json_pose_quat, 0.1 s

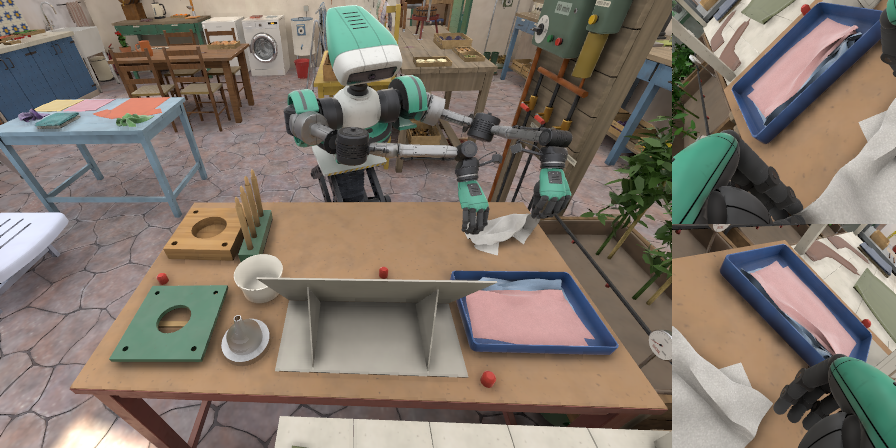R 584 180 64, 1 0 -100, 99 -15 1, 37, tips 15 21 124, 21 73 126, 4 74 125, -13 74 122, -28 76 109. L 639 359 94, 2 0 -100, -88 48 -2, 0, tips 17 -35 124, 21 -48 125, 5 -47 126, -12 -47 122, -28 -49 110. Base. Camera 1170 -431 696, -74 22 -63, 32 95 -3
{"right": {"position": [0.584, 0.180, 0.064], "rotation": [0.006, 0.759, 0.651, 0.004], "gripper": 0.037, "thumb": [0.015, 0.021, 0.124], "index": [0.021, 0.073, 0.126], "middle": [0.004, 0.074, 0.125], "ring": [-0.013, 0.074, 0.122], "little": [-0.028, 0.076, 0.109]}, "left": {"position": [0.639, 0.359, 0.094], "rotation": [0.007, -0.508, 0.861, -0.005], "gripper": 0.000, "thumb": [0.017, -0.035, 0.124], "index": [0.021, -0.048, 0.125], "middle": [0.005, -0.047, 0.126], "ring": [-0.012, -0.047, 0.122], "little": [-0.028, -0.049, 0.110]}, "base": [0.000, 0.000, 0.000]}

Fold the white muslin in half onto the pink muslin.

{"right": {"position": [0.590, 0.193, 0.054], "rotation": [0.006, 0.743, 0.670, 0.004], "thumb": [0.015, 0.020, 0.124]}, "left": {"thumb": [0.017, -0.051, 0.119], "index": [0.020, -0.038, 0.121], "middle": [0.005, -0.041, 0.122], "ring": [-0.012, -0.048, 0.122], "little": [-0.028, -0.050, 0.110]}}
